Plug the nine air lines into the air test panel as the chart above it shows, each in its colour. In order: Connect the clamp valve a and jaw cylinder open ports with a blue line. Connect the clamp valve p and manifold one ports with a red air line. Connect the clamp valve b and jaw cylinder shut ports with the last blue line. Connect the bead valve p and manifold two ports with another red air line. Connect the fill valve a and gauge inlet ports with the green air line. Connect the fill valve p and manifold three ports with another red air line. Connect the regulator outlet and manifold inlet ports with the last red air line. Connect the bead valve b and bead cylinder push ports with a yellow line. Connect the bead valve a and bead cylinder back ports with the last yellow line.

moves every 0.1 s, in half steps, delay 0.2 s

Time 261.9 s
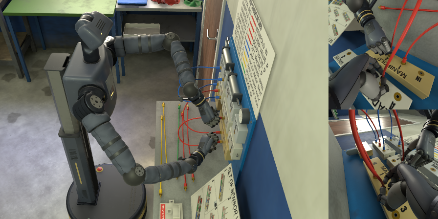C543 R571816527581540543498429570000t518535605i519555606m506543572r491540565l479539558e473781450 L570788540581550530501447585000t518464606i518443608m506457574r490460566l479461559e511727618

Rt500510496i501493497m500501499r499501498l500501499 Lt500497499i501504498m500500499r500500499l500500499
R503500499t501513493i502489494m500500497r500500497 L504500500t500494497i501506497m500500497r500500497l501499498
R509500499t501511494i502491495r500500497 L513500501t500493496i501507496r500500497
R511502500t500508496i501493497m500500497r500500497l500500498 L517498501t500495497i501506497m500500497r500500497l501499497
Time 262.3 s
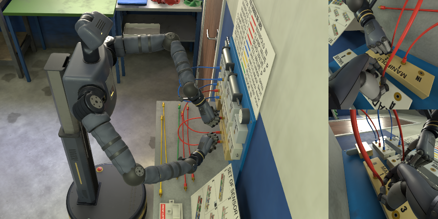C543 R570816527581540543498429570000t518538606i519554606m506543572r490541564l479540558e473781450 L570788540581550530501447585000t518463606i519444608m507457574r490460566l478461559e511727618

R515502500t499505497i499495498m500500497l500500498 L523498503t500495499m500500497r500500497
R520504498t499504498i499497499m500500497r500500497l500501498 L528500506t500495499m500500497l500500498
R525504498t499503499i500498500m500500497r500500497l501501498 L532502507m500500497r500500497l500500498
R529504497t499502500m500500497l500501498 L531502505m500500497l500500498
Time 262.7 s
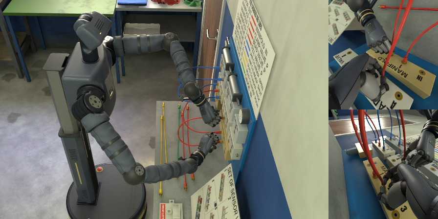C543 R571816527581540543497429570000t519538605i520554606m506543568r490540561l479540555e474781451 L571787540581550530502447585000t519463604i519445606m507457569r490460562l479460556e511728617

R532504496t499503499r500501498l500501498 Lt500494499i501506498m500500497r500499497l500499498
R532504496t499504500i500497500m500501498l500500498 Lt500493498i501507498m500500497l500499498
Rt499506499i500495500l500500498 L522504505m500500497r500499498l500499498
R528502497t499507499i500494500r499501499 L518506503m500499498r500499498l500499498
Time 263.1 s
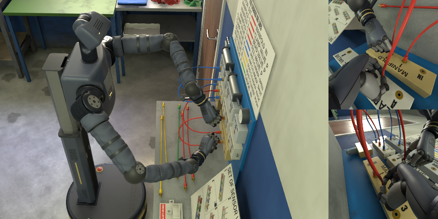C543 R572816527581540544497429570000t519538604i520554605m506543565r490541558l478542553e475780452 L572787540581550530502447585000t519463604i520445606m507457566r490459559l478460553e511728617

R520502498i500494499m500501499 L516506503t500494498
R520502498t499506499i500496500m501500500r500501500l500500501 L514506504t499495499i500504498m500499501r500499500l501500500
R520502498t499500501i500503501m500500502r500498503l501499503 Lt499501501i499498500m500501505r500501504l501502502
Rt498493503i498509502m500499508r500499507l501497505 Lt499506502i498492501m500500506r500503505l501503505
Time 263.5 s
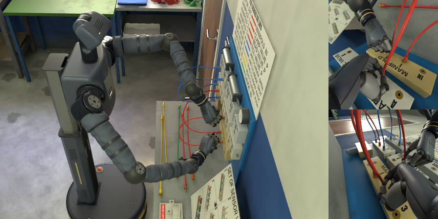C543 R572816527581540543497429570000t519538604i519553605m506545563r490542557l478541551e475781451 L572787540581550530501447585000t519463604i519446607m507456563r490458556l478458551e511728617

Rt498492502i498511503m500499506r500499505l500499504 Lt499508503i498490501m500501505r500501507l500501505
Rt498490503i498511503r500500503l500499503 Lt499510504i499490502l500501504
Rt497490504i499509503m500500502r500500502l500500502 Lt498509503i499494501m500500502
Rt496490505i500502500m500500505r500500502 Lt498509503i500499500m499500505r500500502l500500502
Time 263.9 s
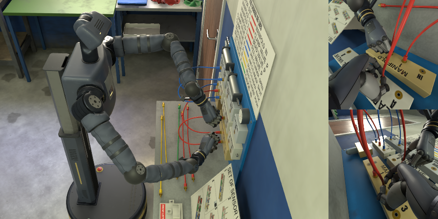C543 R573816527581540543497429570003t520535603i518562607m506543570r490541563l478539556e475780452 L573787540581550530501447585004t519466604i518438607m507456569r490460563l479461556e511728617

Rt495491505i500499500r500500502l501500502 Lt497508503i500501500r500500502l500500502
Rt498498502m500500503r500500502 Lt498502501m500500503
Rt501503499l500500502 Lt500497499
Rl500500501
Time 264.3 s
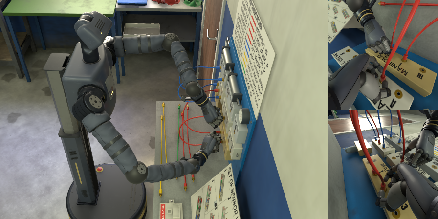C543 R575817527581540543498429570015t516525608i518566608m507543574r490540565l479539558e476780452 L574788541581550530501447585014t517475607i518435608m506457574r490460566l478461559e511728617

Rt501503499
hold
Lt500499500
hold
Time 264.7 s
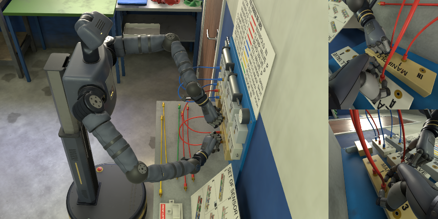C543 R574816527581540543497429570011t517529607i517565608m507543574r490540566l479539559e476780452 L574788541581550530501447585011t517472606i518435608m507457574r490460566l478461559e511728617

L500500500
hold
hold
hold
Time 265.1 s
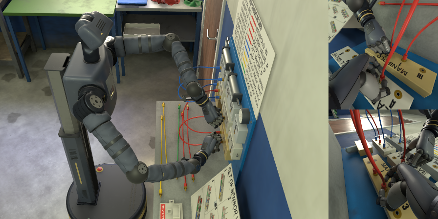C543 R574816527581540543498429570010t517529607i517565608m507543574r490540566l479539559e476780452 L574788541581550530501447585010t517471606i518435608m507457574r490460566l478461559e511728617

R493498501t500499500
R486496503t500502499i500497499m500500499r500500499
R484498502t500501500i500499500m499500500r500500501
R485500500t500503499i500496499m500500499r500500499l500500499
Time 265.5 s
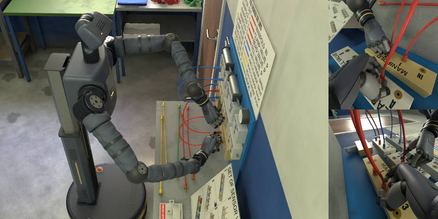C543 R573816527581540543498429570010t517529607i517565608m507543574r490540566l479539559e475780451 L574788541581550530501447585010t517471606i518435608m507457574r490460566l478461559e511728617

Rt500500501i500500501m500500501r500500501l501500500
hold
Rt500499500i500501500l500500501
Rt500504500i501495500
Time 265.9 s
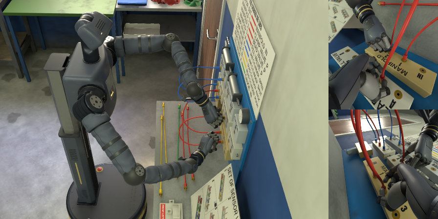C543 R571816527581540543498429570008t517530607i518563608m506543574r490540566l479539559e474781450 L574788541581550530501447585010t517471606i518435608m507457574r490460566l478461559e511728617

hold
hold
Rt500503500i500496500
Ri500498500
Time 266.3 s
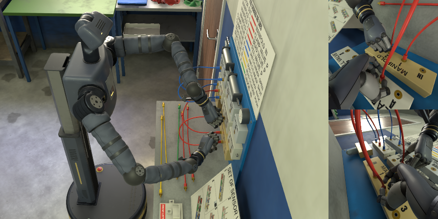C543 R571816527581540543498429570001t517534607i519558608m506543575r490540566l478539560e474781450 L574788541581550530501447585010t517471606i518435608m507457574r490460566l478461559e511728617

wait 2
Rt500501498i500496498m500500499r500500499l501500499
R502500501t500502500i500499500l501500500
R506500501t500502498i500497498l500500499
R513500499t501506497i501494497m500500497r500500497l500500498
R519500497t501507496i502493496
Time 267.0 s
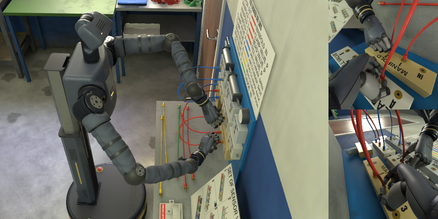C543 R571816527581540543497429570000t518536606i519556607m506543574r490540566l479539559e474781450 L574788541581550530501447585010t517471606i518435608m507457574r490460566l478461559e511728617

R523500497t500506498i501494498m500500497r500500497l501501497
R526502496m500500497r500500497
R526502496m500500497l501501498
Rm500500497r500500497l500500498 L506504501
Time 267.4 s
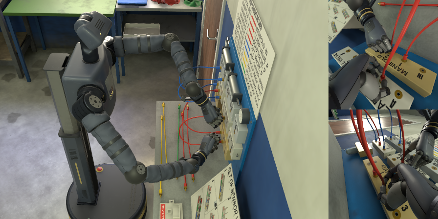C543 R573816527581540544497429570000t519538604i520554605m506543570r490540562l479540556e475781452 L573787541581550530501447585010t517471606i518435608m507457574r490460566l478461559e511728617

R524502495m500500497r500500497l500500498
R519502495i501494499m500500497l500500498
R518502495m500500497r500501497l500501498
R515502496m500500497l500501498
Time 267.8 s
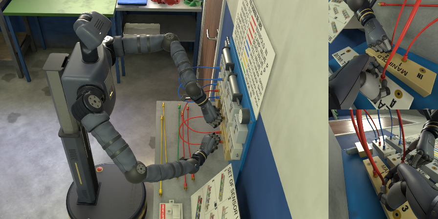C543 R573816527581540544497429570000t519538604i519554605m507543566r490540559l479540554e475781452 L573787541581550530501447585010t517471606i518435608m507457574r490460566l478461559e511728617

R512502497t499504499i500496499m500500499r500500499l500500499e509492499
Rt499499501i499502501m500500504r500500502l501499502
Rt499494503i499508502m500501508r500499506l501498506
Rt499493502i498510502m500502506
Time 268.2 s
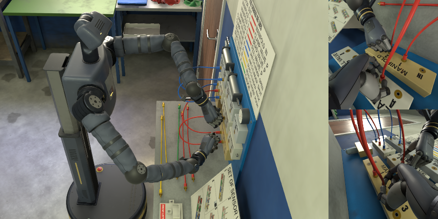C543 R573816527581540543497429570000t519538604i519554605m507543565r490541558l479540552e476780451 L574788541581550530501447585010t517471606i518435608m507457574r490460566l478461559e511728617

Rt498491503i498511503m500500505l500499503
Rt498490504i498510503m500499503r500500502l500500502
Rt497490505i499504502m500499503r500500502
Rt497493504i500499500
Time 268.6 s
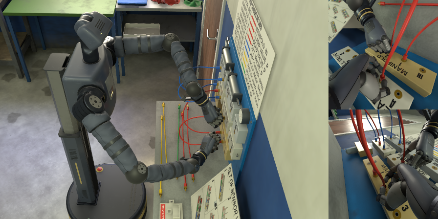C543 R573816527581540543497429570007t519532604i517566608m507543572r490540563l479539558e476780451 L574788541581550530501447585010t517471606i518435608m507457574r490460566l478461559e511728617

Rt499500500r500500502l500500501
Rt500503499
hold
Rt501502499
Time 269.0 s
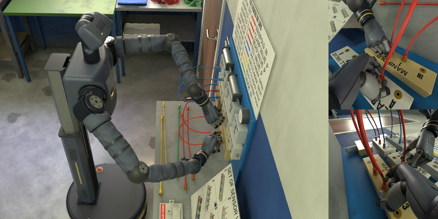C543 R574816527581540543497429570012t517527607i517565608m507543574r490540566l479539559e477780452 L574788541581550530501447585010t517471606i518435608m507457574r490460566l478461559e511728617

hold
R488494493499504502500 L488492497500496500500e499488497
R466484483498510506500 L464480489496490498500e499480493
R450484474495520511500 L436470492493480497500
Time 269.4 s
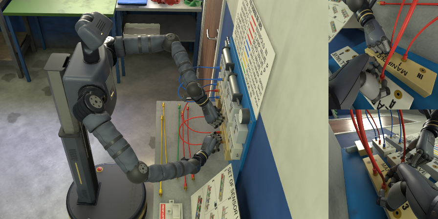C543 R574816527581540542499429571010t518529606i517565608m507543574r490540566l479539559e475780451 L574788541581551531500447585010t517471606i518435608m507457574r490460566l478461559e511728617

R445494470492528514500 L414468507489472495500
R451504472491530516500 L406472525487466494500
R459512478490530518500 L408480537487466494500
R465516480490530518500 L414490543487466494500e497490516
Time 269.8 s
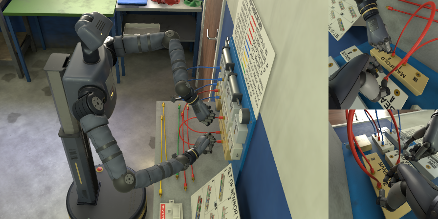C543 R563815520583550525518434572010t518529606i517565608m507543574r490540566l479539559e458787444 L557782542576551541483454587010t517471606i518435608m507457574r490460566l478461559e510724619

R466518477490532518500 L418504549487464494500e499500513
R465518474490534518500 L419518552487462494500e502514512
R465518474488536517500 L422532555487464494500e502526505
R468518478488536517500 L428542560487464494500
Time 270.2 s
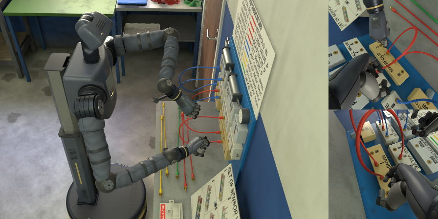C543 R556819515578562503543443570010t518529606i517565608m507543574r490540566l479539559e437808461 L539782552566553554460464584010t517471606i518435608m507457574r490460566l478461559e510724622

R470518483490536518500e454536611 L432550567489464495500
R471516485490536518500e469522587 L438556569489462495500
R471514485490534518500e479514569 L444560569487462494500
R471514485490534518500e486508557 L452562571487464494500e496536514
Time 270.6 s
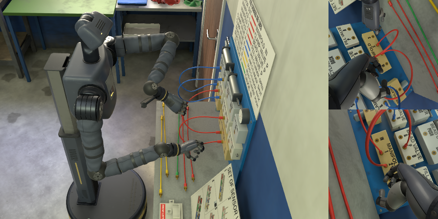C543 R548823509567571479566455560010t518529606i517565608m507543574r490540566l479539559e426816483 L524792566553556564438475574010t517471606i518435608m507457574r490460566l478461559e510733625

R471514485490534518500e492504544 L464562574489464495500e496528520
R471512485490534518500e498502534 L478562576489464495500e489538535
R471514485489534519500e506502522 L490564578487464494500e482548551
R473514486489534519500e512500512 L502564581487466494500e478542562
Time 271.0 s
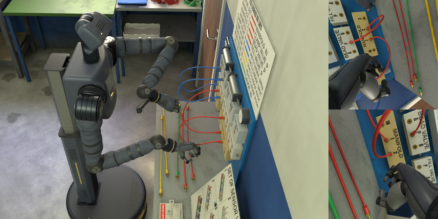C543 R541827505550577459584469544010t518529606i517565608m507543574r490540566l479539559e423817492 L515805582537561570419484557010t517471606i518435608m507457574r490460566l478461559e509742630

R471514485488534517500e517500501 L515566582487466494500e471534566
R469516482488532517500e520500493 L525566583487464494500
R466518479490532518500e523500486 L531564581487464494500e461536570
R465518476490532518500e526498481 L536562579487466494500e459532565
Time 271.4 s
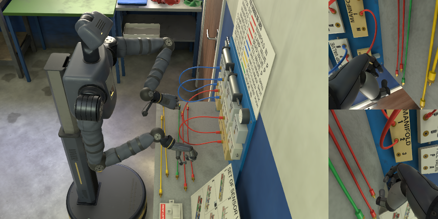C543 R534830500528578444596483524010t518529606i517565608m507543574r490540566l479539559e426817493 L517819600521566572407492535010t517471606i518435608m507457574r490460566l478461559e503749644

R459520474490532518500e524496475 L539560576487468494500e464522552
R461518474493528517500e523494473 L540552565487472494500e473514538
R469516480494522513500e520494474 L532540547491478496500
R480510487496514509500e515496480 L522524529494486498500
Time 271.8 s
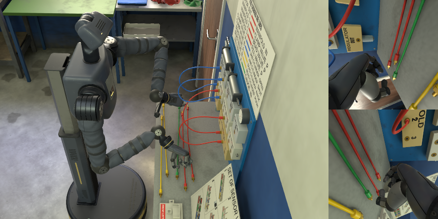C543 R524834495504576435600496502010t518529606i517565608m507543574r490540566l479539559e430816488 L524832615507573568401498512010t517471606i518435608m507457574r490460566l478461559e495755655

R491504492e508498491 L510510513496494498500
R496500498499502502500e503500497
R500500500
hold
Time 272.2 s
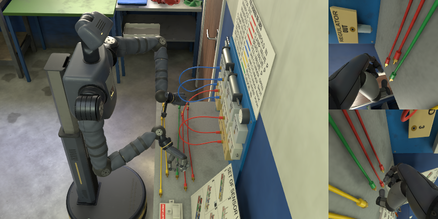C543 R521835493497575433600500495010t518529606i517565608m507543574r490540566l479539559e432816485 L527835619504574567400500506010t517471606i518435608m507457574r490460566l478461559e494756657

hold
hold
L499498497
hold
hold
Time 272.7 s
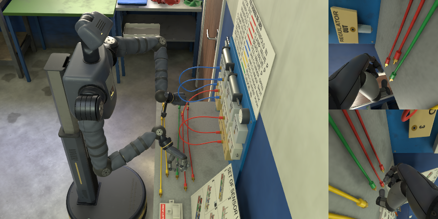C543 R522835493497575433600500495010t518529606i517565608m507543574r490540566l479539559e432816485 L527835619504574567400500506010t517471606i518435608m507457574r490460566l478461559e494756657

hold
R497514501e501498487 L499516506
R497528501500498500500e498496484 L500530511
R498532499e494498489 L499534508
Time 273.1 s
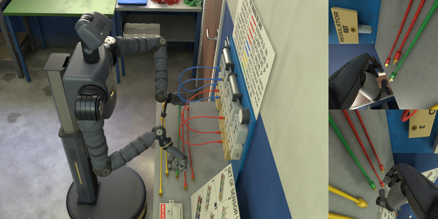C543 R521836493497575433600500495010t518529606i517565608m507543574r490540566l479539559e432816484 L527836619504574567400500506010t517471606i518435608m507457574r490460566l478461559e494756657

R498530499 L501528503
R500526500 L500524500
R500520500 L501520498
R499512502
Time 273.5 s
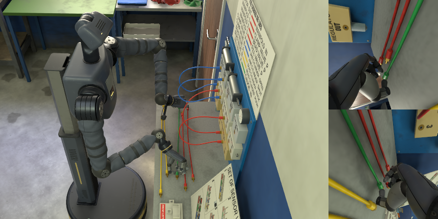C543 R521843493497574433600500496010t518529606i517565608m507543574r490540566l479539559e431816483 L527843620504574567400500506010t517471606i518435608m507457574r490460566l478461559e493759656

L500504500
L500504500500498500500
Rt500503500i501496500 Lt501497500i501504500
Rt500504500i501495500 Lt501496500
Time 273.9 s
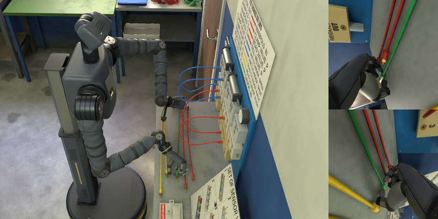C543 R521844493498575433600499496010t517529606i517565608m507543574r490540566l479539559e431816483 L527844620504574567400500505010t517471606i518435607m507457574r490460566l478461559e493760655

Li501505500
Rt500503500i501494499 L497504501t500497500i500505500
R498504499
Ri501494499 Lt500498500i500504500
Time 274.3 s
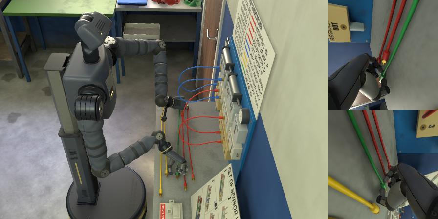C543 R522844493498575433600499496005t517533606i518563608m507543574r490540566l479539559e431816483 L527844620504574567400500505004t517467606i518439607m507457574r490460566l478461559e493760655

Rt500502500i501495500 Lt501499499i501503499
Rt500498500i500499500 Lt502491495i502510495m500500497r500500497l500499498
Rt501506497i502492496m500500499r500500499l500500499 Lt503484490i504516490l501500497
Rt502514492i503485491m500500497r500500497l501500497 Lt503483490i504517490m500500497l501499497
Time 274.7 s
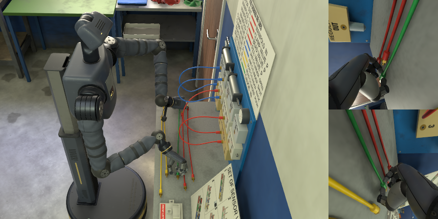C543 R522844493498575433600499496003t517534607i518560609m507543574r490540566l479539559e431816483 L527844620504574567400500505002t517466606i518441607m507457573r490460566l478461559e493761655

Rt503520488i505480487 Lt503481489i504519489m500500497r500500497l501499498
Ri504480487m500500497r500500497 Lm500500497l501499498
Rm500500497r500500497l501500497 Lm500500497r500500497l500500498
Rm500500497 Lm500500497r500500497l500500498
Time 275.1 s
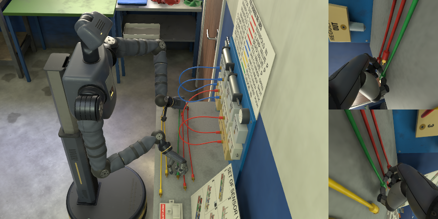C543 R521844493498575434600499496001t518535606i518560608m507543571r491540563l479539557e431816483 L527844620504574567400500505002t517466606i518441607m507457569r491460562l479460555e493761655

Rt502519488m500500497r500500497
R498500499m500500497r499500497l500500498 L499500502i504519488m500500497r499499497l500499498
R499480502499496502500 L498478499500504500500
R501454503501492498500t502519488m500500497r500501498l500501498 L497454497499508497500
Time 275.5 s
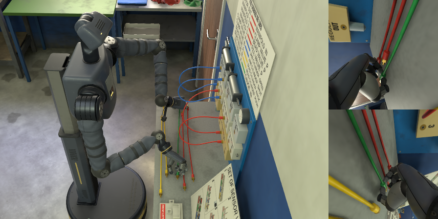C543 R521843493498575434600499496001t518535606i518560608m507543567r491540560l480539554e431816483 L527844620503574567400500505002t518466606i518441608m507456566r490459559l479460553e493760655

R509438499504488495500t502518489i504481488m500500497r500501498 L491442490495512496500t501485491i503515491m500499498r500499498l500499498e497464523
R519436495507482494500t501513492i503485491 L483446479492516492500t500489494i502511494m500499498r500499498e496468520
R538440488510476491500t500509495i502489494m500501498r500501498l500501499 L473456467489524491500t500492495i502509495m500499498e492478518
R550442485512470488500 L467466460488528488500t501491495i502510494m500499499r500499499e491488516
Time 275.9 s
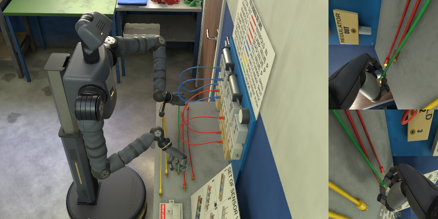C543 R524832493506576436600497505001t518535606i519559609m507543564r490540557l479540552e432815479 L525833618512576564401504513002t518466606i518441608m507456563r490458556l478458551e492754659

R551442483513468486500t501510495i501488494r499501499 L466470448488530488500t501491495
R549442482513468486500t502512493i503487492m500501500r499502499l500501499 L464470437488530488500r500499500e495514502
R543440481514466487500t502514492i503485491 L466466422488532488500i502509495e498524495
R538438482514466487500t502516490i503483489 L470464413486532487500i502510494e509520480
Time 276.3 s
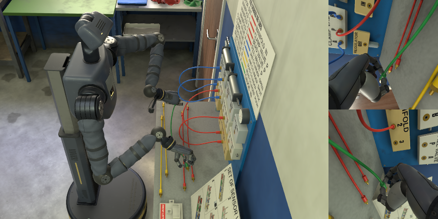C543 R535820490526580446595486527002t518535606i518559609m507545563r490541556l479541551e436811468 L519826606531580552407514534003t518466606i518442608m507455562r490458556l478458550e491754661

R534438482513468486500t502518489i501482487 L472464407486530487500i502509495e523514462
R531440483512470488500t503520488i502480486 L476464405488528488500t501492496e530512450
R527442483512470488500 L479464402490528489500e533512444
R524442484512472488500 L480464400489528491500e531510439
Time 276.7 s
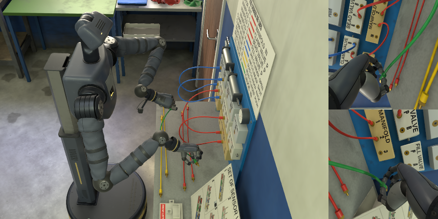C543 R543807487545581462585475547002t517535606i520559609m507545563r490543556l478542550e439803454 L514819586548580535418527551003t518466606i520442608m507455562r490457556l478458550e495758654

R522446485513472490500 L482464401487526490500e530508437
R522446485513472490500 L488466401487526490500e528502436
R521448487512472488500 L495466400490526489500e527498438
R522452490512472488500 L504466399490526489500e524492440
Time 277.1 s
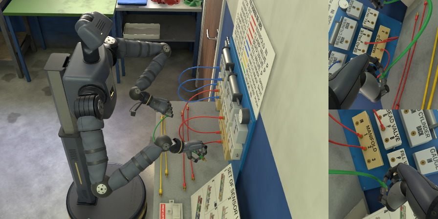C543 R549795485557579480571464560002t516535606i519559609m507545563r490543556l478542550e440793442 L511811564559578518432537563003t518466606i520442608m507455562r490457556l478458550e502759641

R518454493511472490500 L510468400487526490500e520486448
R518456495511472490500 L519470401487526490500t501491495i500509494e518482453
R516460498511474490500 L528470405489524491500t502489494i501511493e516480459
R515462500511476490500 L538472407489524491500t502487493i502513492e513478464
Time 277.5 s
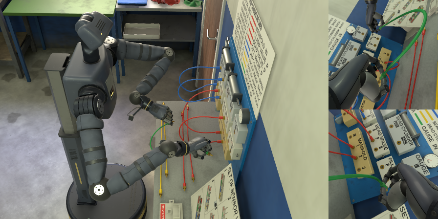C543 R553785484566575499554454570002t516535606i519559609m507545563r490543556l478542550e442781432 L513804542567574499448547571003t518466606i520442608m507455562r490457556l478458550e506757628

R513468501510476491500 L548476410489524491500t502484491i503515490e512476472
R512472503510476491500t506519488i504480485 L557478413489524491500t502483490i503516489e509476473
R512472507510476491500 L564478417491522492500t502481489i504518488e507480473
R511474509510478491500 L567478420491522492500e506484472
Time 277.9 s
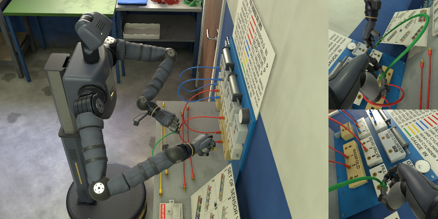C543 R557778484570570516538445575002t516535606i519559609m507545563r490543556l478542550e444775428 L523798522571569482465556575003t518466606i518442608m507455562r490457556l478458550e509752620

R513474510510478491500 L571480422490522493500e504490471
R513474510508476491500 L574482425488522493500t502481488e503494468
R515470511508476491500i504482488 L578482429489522491500e501500468
R518468510508478491500 L581480433491522492500e498510469
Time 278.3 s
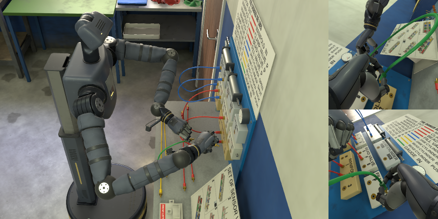C543 R559772487570563532521438575002t521535606i518557608m507545563r490543556l478542550e450780434 L538794504571563467480562576003t518466606i519442608m507455562r490457556l478458550e510749614

R523464512508480491500 L587482440491522492500e495524467
R525462513508480491500 L589484449491520492500e490538467
R523468512507482494500t499518489i504483489 L579490462492516494500e487544470
R519476511506488496500t499519488i504483488 L567494477493512497500e484550471
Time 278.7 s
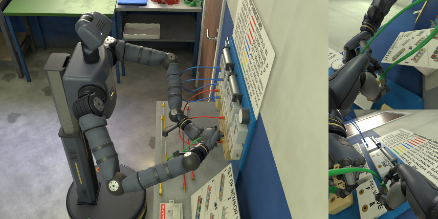C543 R564764490568556547505432573001t521535606i518558608m507545563r490543556l478542550e460781440 L555789489568555452496568573003t518466606i519442608m507455562r490457556l478458550e509753606

R518482508503492497500t499520488i504482488 L555496489496508498500
R518488508t499518489i504483489 L544500499
Rt499514492i503487492m500500499l500501500 L525502502
Rt498510495i502491495r500501499
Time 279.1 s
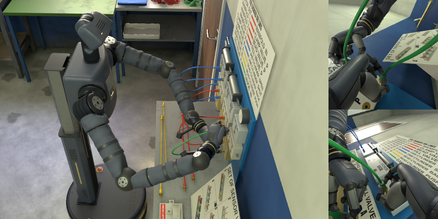C543 R568760492566553553498430572002t521535606i518558608m507545563r490543556l478542550e468780444 L567788486566553446502570572003t518466606i519442608m507455562r490457556l478458550e506762600

R500500500t498509495 Lt501482490i503516489
Rr500501500 Lt501487493i503513492m500500499r500499499
Lt500492496i501509495
R500500500 Li502508495
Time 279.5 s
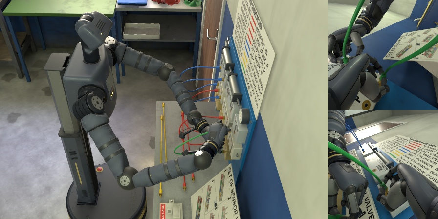C543 R569760492566553553498430572002t518535606i519558609m507545562r490543555l478543550e468780444 L568788486566553446502570571003t518466606i518442608m507455562r490457556l478458550e505763600

L501500503
L501498503m500500501r499500500
hold
hold
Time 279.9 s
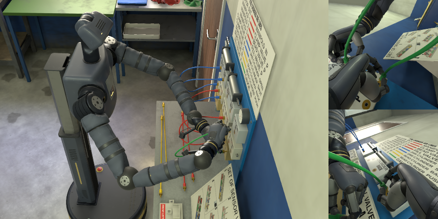C543 R569760492566553553498430572002t518535606i519558609m507545562r490544556l478543550e468780444 L569789486566553446502570571003t518466606i519442608m507455562r490457555l478458550e505763600

hold
hold
hold
L500500500
